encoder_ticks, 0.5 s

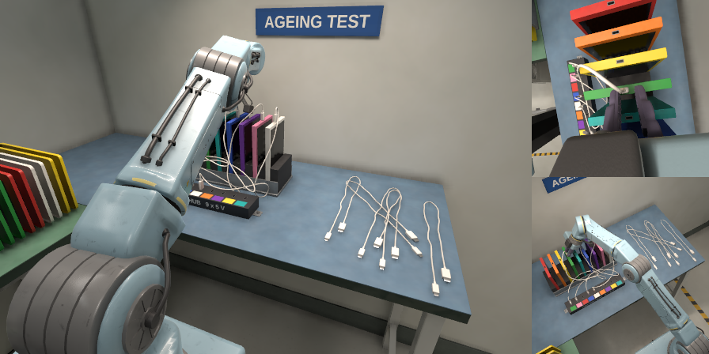R joints -7 60 17 36 -6 91 -107, 739 258 1035, -1 60 -80, 100 1 0, 19. Torso joints 496. Camera -77 -248 1271, 82 34 -45, 38 -92 0
1969,2732,2247,2458,1982,3085,835,19,496

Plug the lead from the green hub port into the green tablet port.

2006,2665,2239,2480,1956,3163,820,21,496
